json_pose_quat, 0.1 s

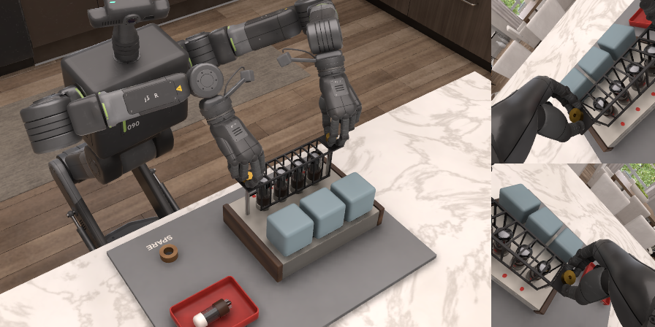R 528 -14 186, 0 0 -100, 100 6 0, 20, tips 15 29 125, 24 64 126, 6 63 126, -10 40 66, -22 39 59. L 552 216 186, 0 0 -100, -94 35 0, 20, tips 15 -29 125, 24 -62 126, 7 -64 126, -10 -40 66, -21 -39 59. Base. Camera 1252 -612 1076, -57 47 -67, 64 77 -1
{"right": {"position": [0.528, -0.014, 0.186], "rotation": [0.002, 0.686, 0.728, 0.000], "gripper": 0.020, "thumb": [0.015, 0.029, 0.125], "index": [0.024, 0.064, 0.126], "middle": [0.006, 0.063, 0.126], "ring": [-0.010, 0.040, 0.066], "little": [-0.022, 0.039, 0.059]}, "left": {"position": [0.552, 0.216, 0.186], "rotation": [0.001, -0.571, 0.821, 0.001], "gripper": 0.020, "thumb": [0.015, -0.029, 0.125], "index": [0.024, -0.062, 0.126], "middle": [0.007, -0.064, 0.126], "ring": [-0.010, -0.040, 0.066], "little": [-0.021, -0.039, 0.059]}, "base": [0.000, 0.000, 0.000]}

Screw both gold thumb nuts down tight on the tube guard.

{"right": {"position": [0.528, -0.014, 0.185], "rotation": [0.001, 0.728, 0.686, 0.000], "gripper": 0.003, "thumb": [0.017, 0.049, 0.118], "index": [0.023, 0.054, 0.123], "middle": [0.006, 0.055, 0.122], "ring": [-0.010, 0.041, 0.063], "little": [-0.021, 0.039, 0.057]}, "left": {"rotation": [0.001, -0.520, 0.854, 0.001], "gripper": 0.003, "thumb": [0.017, -0.049, 0.119], "index": [0.023, -0.053, 0.123], "middle": [0.006, -0.055, 0.122], "ring": [-0.010, -0.040, 0.064], "little": [-0.021, -0.039, 0.057]}}
